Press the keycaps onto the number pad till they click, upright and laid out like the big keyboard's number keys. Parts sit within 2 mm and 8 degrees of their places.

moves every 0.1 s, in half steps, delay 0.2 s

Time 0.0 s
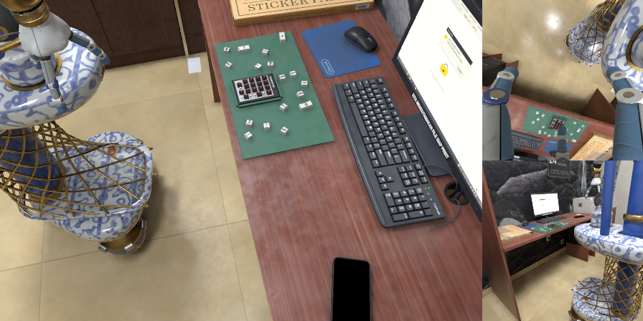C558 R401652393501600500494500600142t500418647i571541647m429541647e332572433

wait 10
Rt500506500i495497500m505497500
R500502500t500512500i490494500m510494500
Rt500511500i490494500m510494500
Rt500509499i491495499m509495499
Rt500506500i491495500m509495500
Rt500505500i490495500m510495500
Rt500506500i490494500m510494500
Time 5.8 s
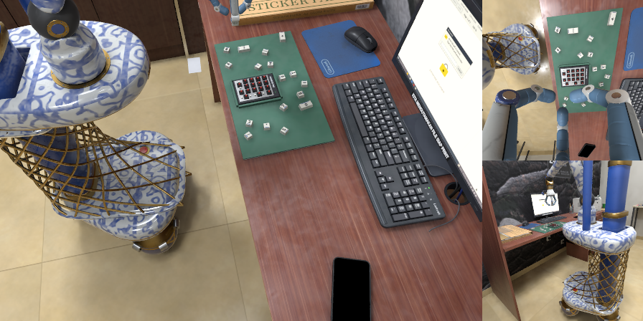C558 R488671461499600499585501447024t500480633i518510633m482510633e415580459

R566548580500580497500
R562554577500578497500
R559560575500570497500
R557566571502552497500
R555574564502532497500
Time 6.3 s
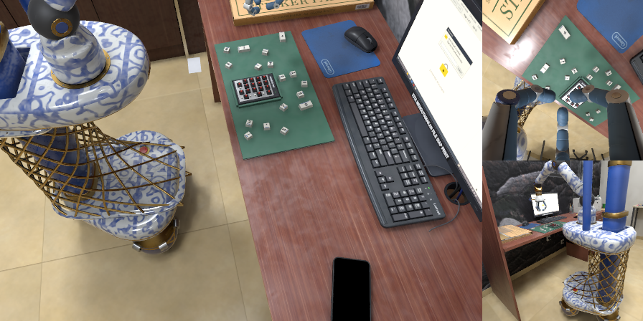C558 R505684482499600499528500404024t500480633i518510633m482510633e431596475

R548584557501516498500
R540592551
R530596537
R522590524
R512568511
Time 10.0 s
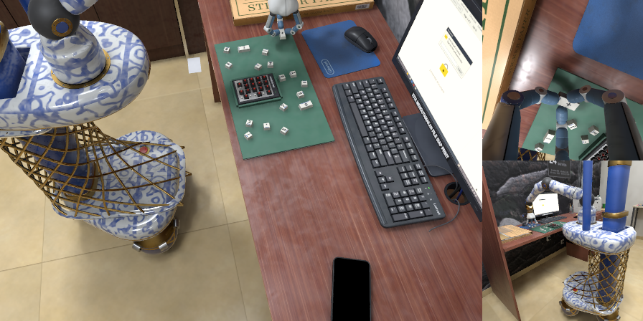C558 R518718497501600500520500402016t500485632i515507633m485507633e445617482

R464496393499416502500
R464500390499414502500i490497494m510497494
R464500390500414503500t500502499m510498494
R463498391500414503500
R464498393499414502500i490498494
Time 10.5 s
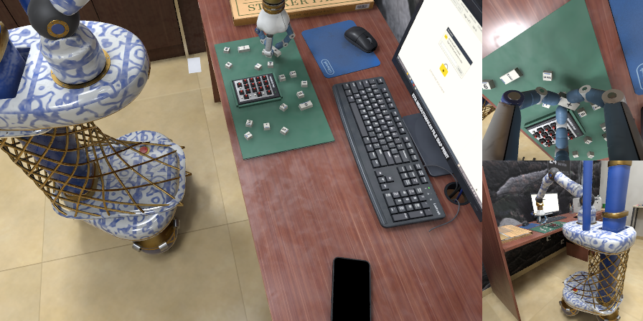C558 R509716470501600500581499442015t500486631i515507633m485507633e443603463

R466500397500418500500t500501499
R469500406500426500500
R477504429499446502500
R485508457499466502500
R494510481499484502500t500501500
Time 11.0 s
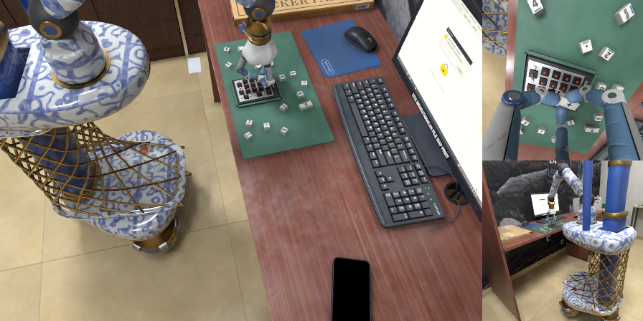C558 R500716443501600500599499511015t500486631i515507633m485507633e441596444

R497510493
R500506500
R500502500500500500500
Rm511499494
Ri489498494
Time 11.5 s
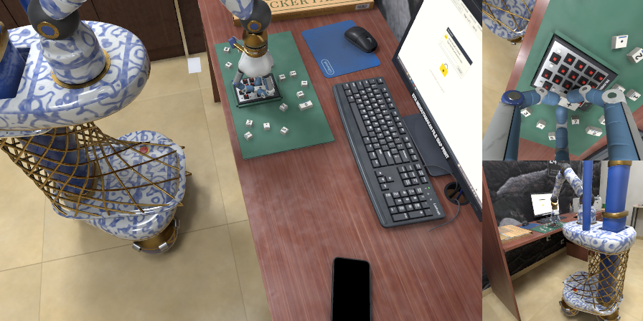C558 R498718439500600500598500521015t500486631i515507633m485507633e441597442

hold
hold
hold
R500500497500510500500t500500501
R500502497500518500500
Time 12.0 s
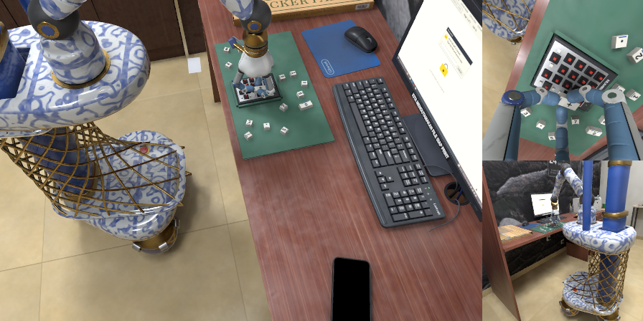C558 R498718439500600500598500522015t500486631i515507633m485507633e441597442

R500508497500514500500i489499493
R501512498t500500499
R500512500
R500508500
R498506499
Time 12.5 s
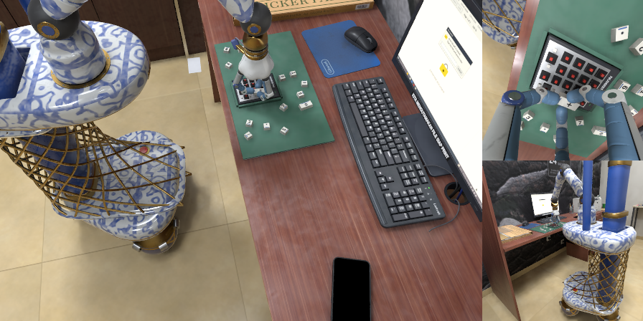C558 R498720438500600500599500513015t500486632i515507633m485507633e442598443

R500504500i489499494
hold
Rt500500501
hold
hold
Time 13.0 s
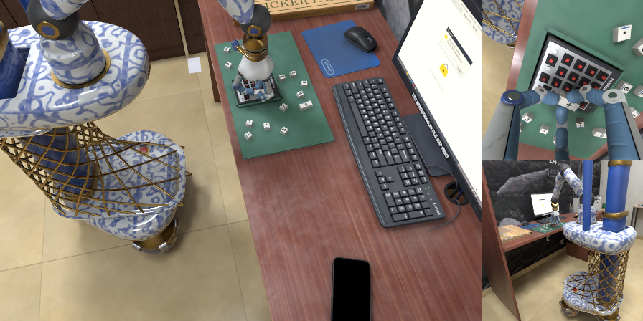C558 R498721438500600500599500513015t500486632i515507632m485507633e443599443

Ri494500497m506499497
Rt500500499i499500500m501500500
Rt500499499i501500500m499501500
Rt500498500i502501500m498501500
Rt500497500i503502500m497502500
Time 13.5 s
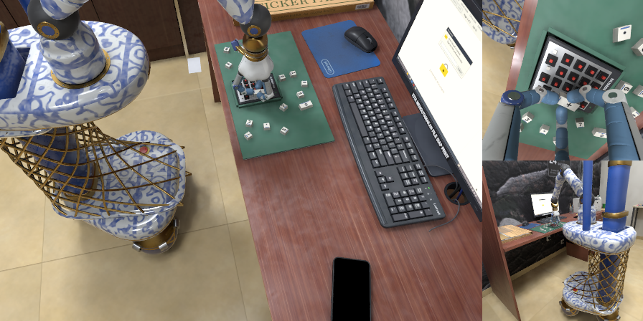C558 R498721438500600500599500513016t500485632i515507633m485507633e443599443

Rt500496500i503502500m497502500
Ri501502500m498502500
Rt500497501
Rm500501500
Ri500501500
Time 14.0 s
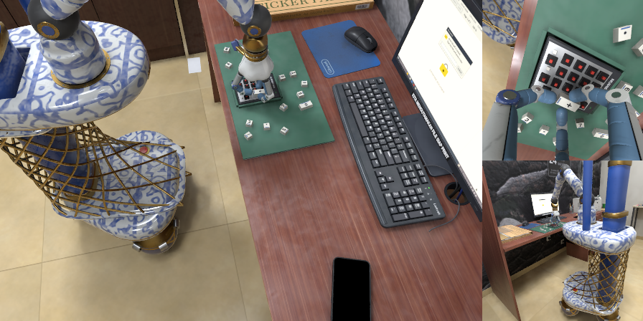C558 R498721438500600500599500513024t500480632i518510633m482510633e443599443

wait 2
R500494500
R500488500t500503500i497499500m503499500
R504488501t500505500i496498500m505498500
R509492501t500505500i496497500
R512496501t500504500i496497500m505497500
R512498501t500504500i496497500m505497500
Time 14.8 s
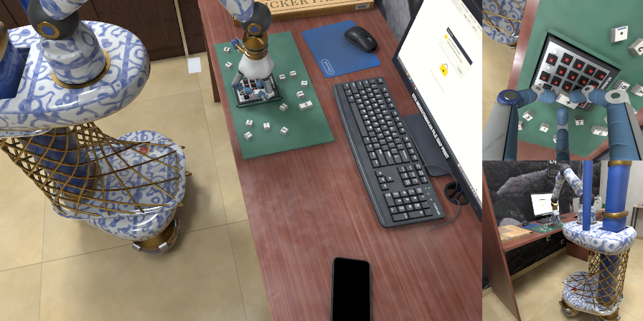C558 R499719438500600500599500513019t500483633i515509633m485509633e442598443

Rt500504500i495498500
Rt500501499i497499498m503498498
Rt500506496i491495494m509495493
R500502500t500501499i498499499m502498498
R500504500t500504498i495497497m505497497
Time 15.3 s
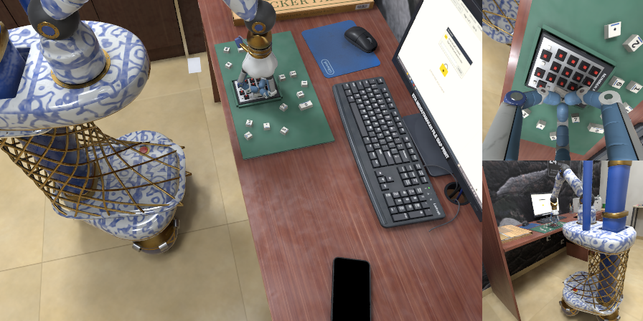C558 R501719439500600500599500513006t500488632i510506632m491505632e443599443

R500504500t500499502i502501502m498502502
Rm498502502
R500500500502498501500m498502502
R500500500502494501500i501501501
R500500500500488500500
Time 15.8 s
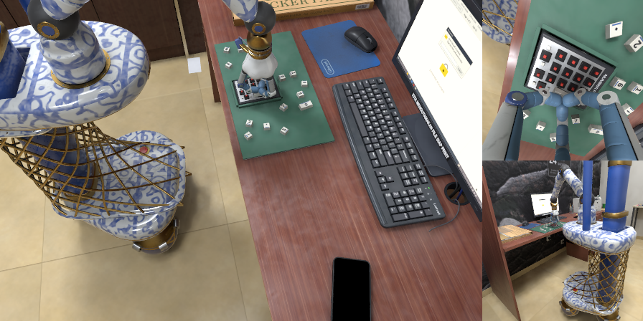C558 R501719439500600500599500513003t500490632i509505632m492505632e443599443

R500500500500486500500
R500500500500488500500
R500500500500492500500
hold
R500498500
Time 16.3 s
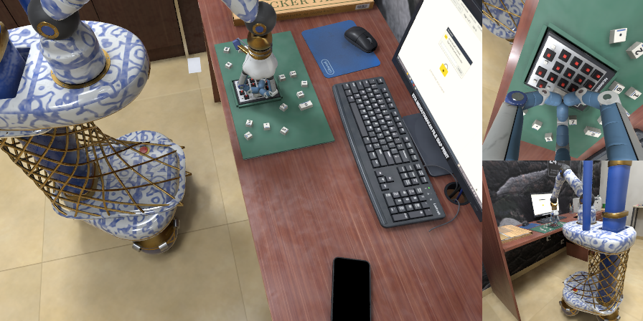C558 R501719439500600501597500523004t500490632i509505632m491505632e443599442

R500496500t500496500i503502500m497502500
R500496500t500493500i506504500m493504500
hold
hold
hold
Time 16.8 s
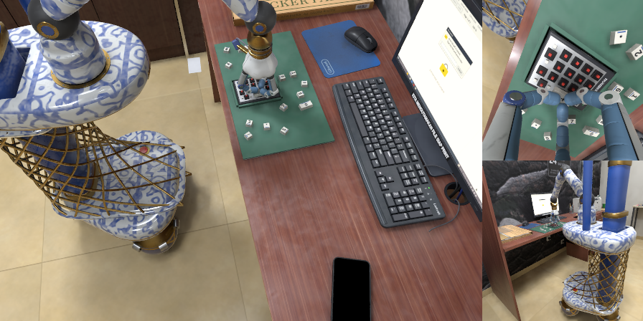C558 R501719439500600501597500523013t500485632i512507632m488507632e443599442

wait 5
Rt500505500i496497500m504498500
hold
R500498500t500505500m504498500
Rt500504500i496498500m504498500
Rt500504500i496498500m504498500
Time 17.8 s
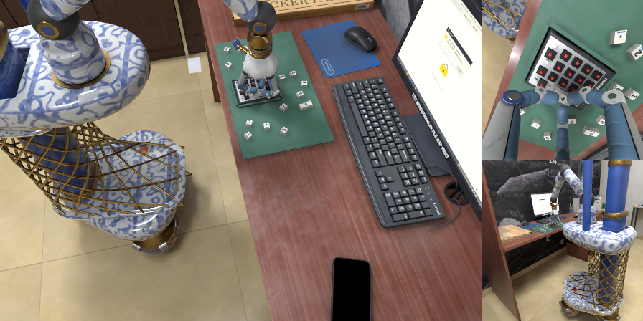C558 R501719439500600501597500523012t500487632i512507632m487507632e443599442

Rt500504500i496498500m504497500
Rt500504500i496498500m504497500
Rt500504500i496498500m504497500
Rt500504500i496497500m504498500
Rt500502499i497498498m503498498
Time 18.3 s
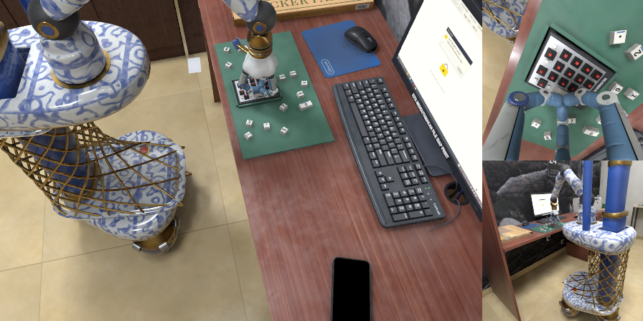C558 R501719439500600501597500523000t500493633i507504633m493504633e443599442

Rt500503498i496497497m504498497
Rt500504497i495497496m505497496
R500502500
R500506500
R500510500
R499514502t500507496i492495494m508495494
R499520502t500513490i483490485m517490485
R500528500t500519484i476486475m524486475
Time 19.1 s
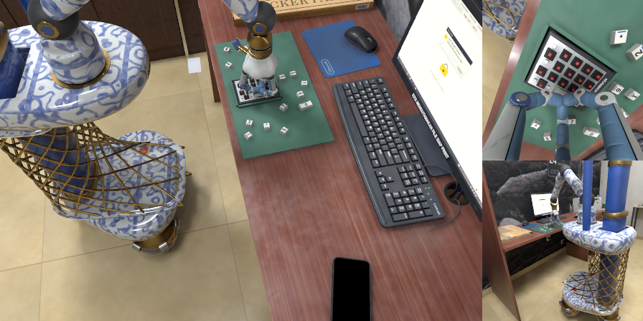C558 R501719439500600501597500523000t500493633i507504633m493504633e443599442

R498532499t500519484i476486475
R498534499t500518487i477486478m523487478
R498536499i477486478
hold
Rt500517487
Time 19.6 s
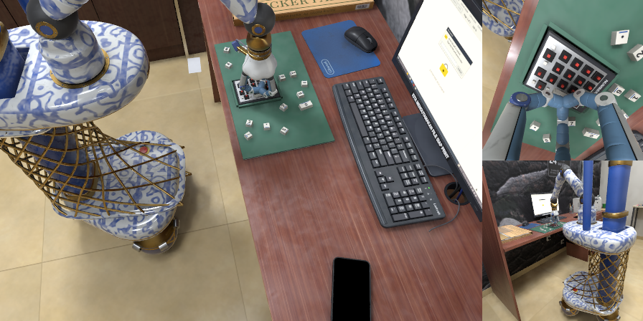C558 R501720439501600501597499524000t500495631i506504631m494504631e444600442

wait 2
R498514499t500516489i479487481m521488481
R498492499498502503500t500508495i488492491m512493491
R496480509499512502500t500493500i503501499m497502499
R493476527500526500500t500483502i514507501m487507501
R487484552500552500500t500482501i515509501m485509501
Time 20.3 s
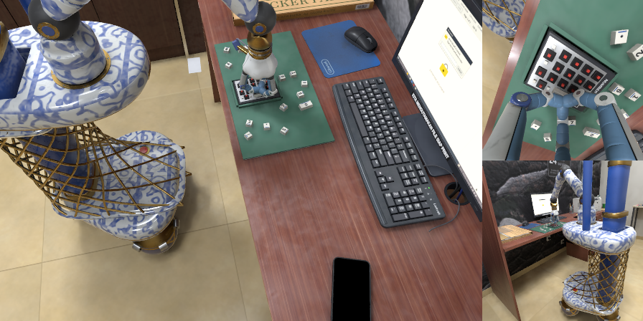C558 R501718440500600500598500520000t500493632i506504632m494503631e442599443

R482494579500576500500t500487502
R477498592500590500500t500495500e483494584
R477500597500594500500e480498589
R477500600498596499500i501500500e476500584
R477502597500598500500
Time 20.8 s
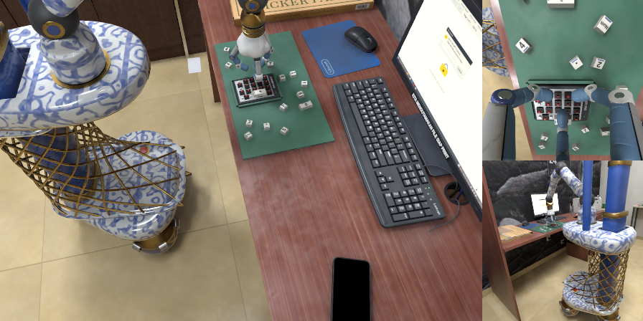C558 R496716460500600501589500454032t500476633i521512633m479512632e438596461

R476506594500594500500
R479512586500586500500
R486516564500564500500
R492516539500538500500
R495512516500518500500
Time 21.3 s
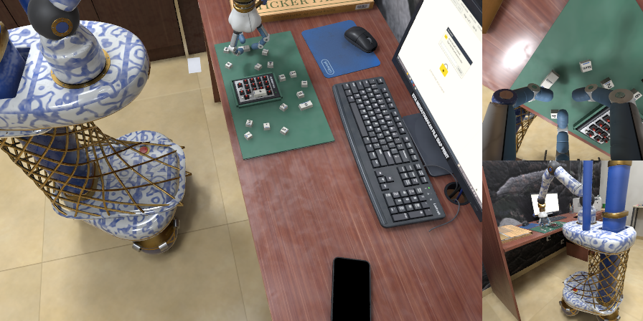C558 R490718483500600500529500404032t500476633i521512633m479512632e432599479

hold
R498500499
hold
hold
hold
R499508502
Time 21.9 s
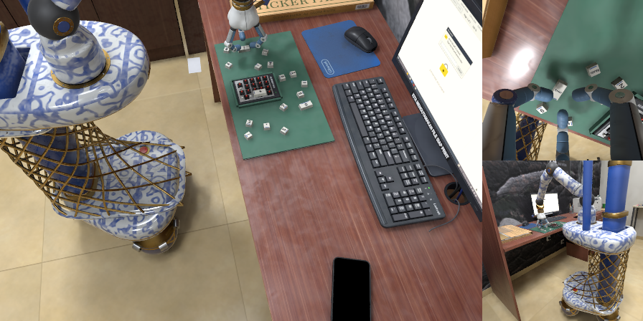C558 R490720485500600500522500402032t500476633i521512633m479512632e432600481

R498518503
R498524503
R499524502
R499520502
R499514502
hold
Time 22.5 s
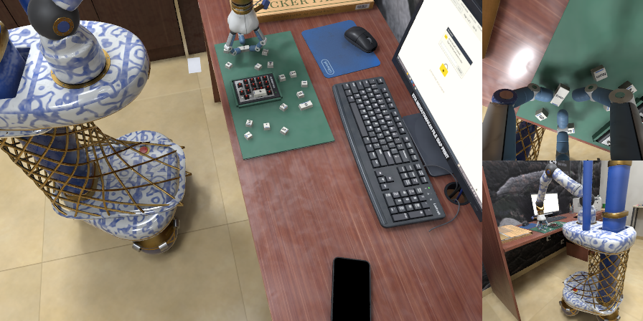C558 R489725486500600500522500402032t500476633i521512633m479512632e434603482

hold
Rt500503500i497498500m502499500
Rt500505500i495497500m504498500
Rt500505500
Rt500504500i495497500m504497500
Rt500499500i495497500m504497500
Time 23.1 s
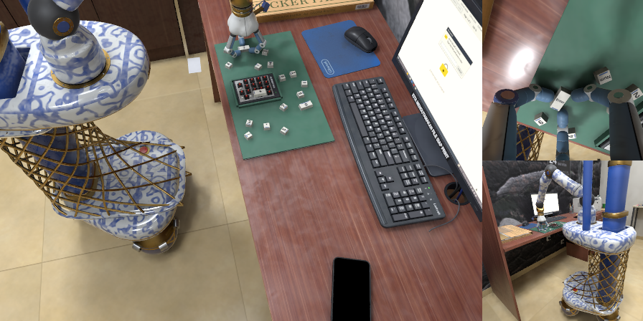C558 R489726486500600500522500402026t500479633i518510633m481511632e435603482

Ri499499499m500499499
Rt500502498i497498497m502498498
Rt500505497i496497496m504498497
Rt500506496i495496496m506496496
hold
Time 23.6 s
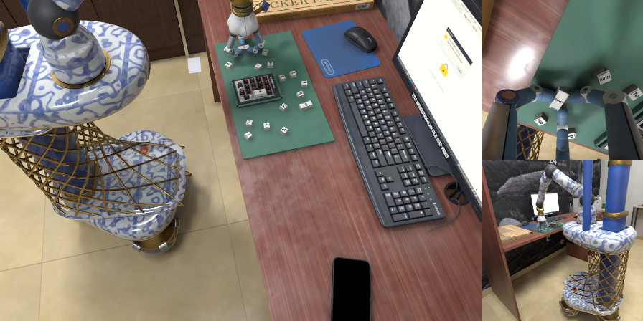C558 R489726486500600500522500402021t500480633i514509632m484510632e435603482

Rt500506497i496495497m503496498
Ri495495497m503496498
hold
hold
R500492500
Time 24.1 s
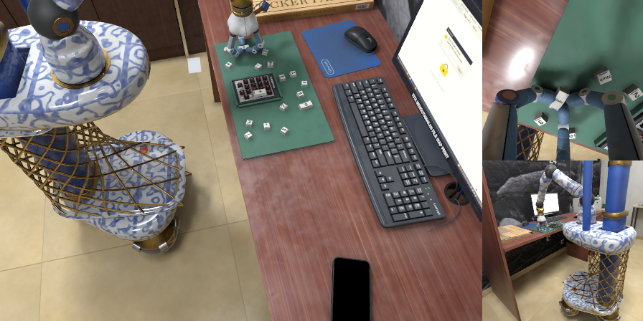C558 R489726486500600500522500402016t500480632i510509630m488509630e435603482

R500482497
R501464486
R501452468
R503458441
R504472416
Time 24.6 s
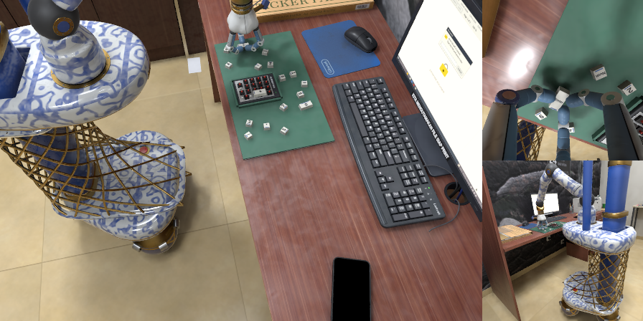C558 R489721484500600500522500402016t500480632i510509631m488509630e432599480

R506488400
R506496393
R506500393
R504500392
R504500396
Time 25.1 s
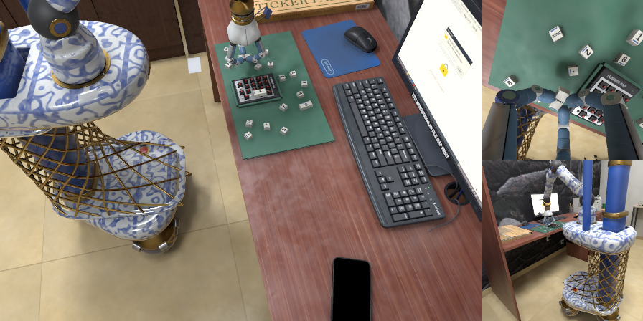C558 R491716460500600500522500402016t500480632i510509631m488509630e435595466

R504500406500502500500
R503504431
R503508458
R501510481
R502510494
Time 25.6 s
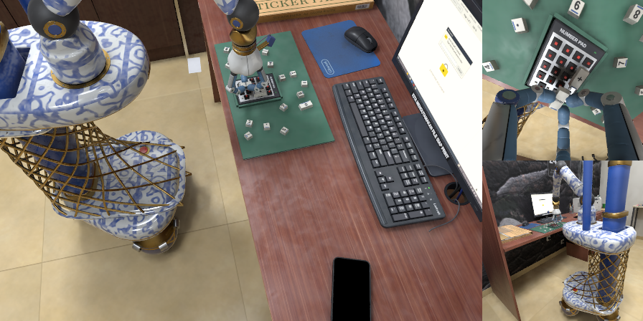C558 R491716437500600501521501402016t500480632i510509631m488509630e439595455

R500506500
hold
hold
hold
hold
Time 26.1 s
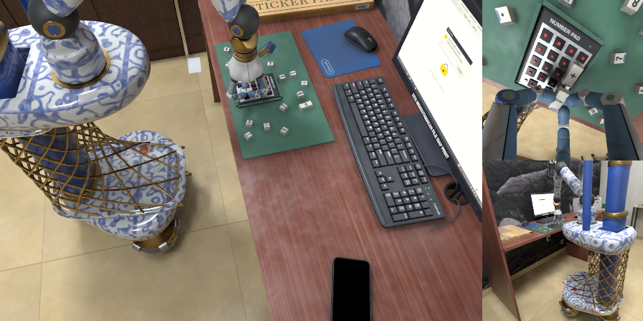C558 R492718435500600500521500402016t500480632i510509631m488509630e439596455

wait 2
R501502498499498502500
R501508498
R503512500
R502512501
R500508500
R498506499
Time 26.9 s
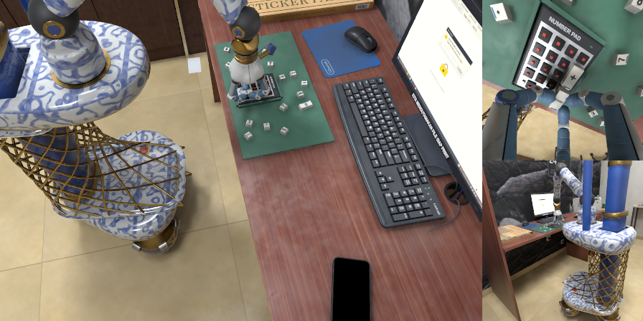C558 R492720435500600500522500402016t500480632i510509631m488509630e441598455

hold
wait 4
Rt500505497i499496498m501497498
Rt500501498i504499500m497500500
Rt500497500i510503502m492503502
Rt500495501i512504502m490504503
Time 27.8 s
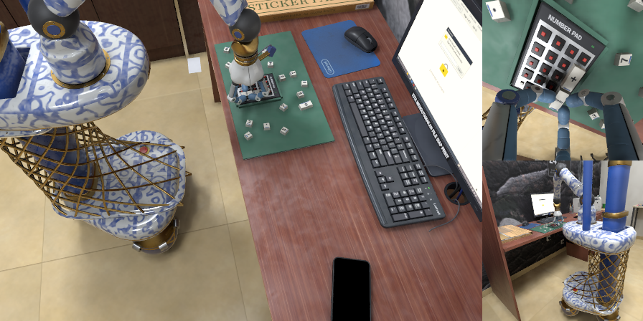C558 R492721435500600500522500402016t500480632i510509630m488509630e441598455

Rt500495501i511504502m491503502
Ri505502501m496502501
Rt500499500
hold
hold
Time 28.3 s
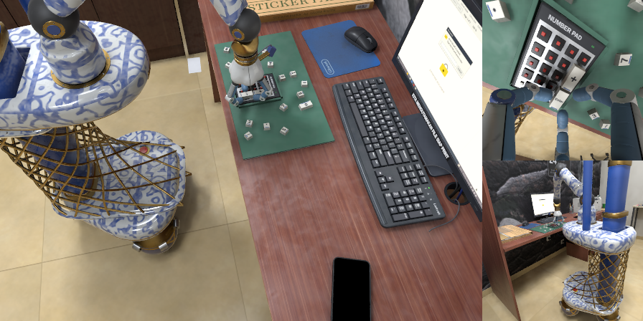C558 R492721435500600500522500402034t500475633i522513633m478513633e441598455

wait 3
R500494500
R500488500t500504500i497499500m502498500
R500488503t500506500i495497500m504497500
R499490504
R498496506t500504500i495497500m504498500
R497498508t500503500i495497500m504498500
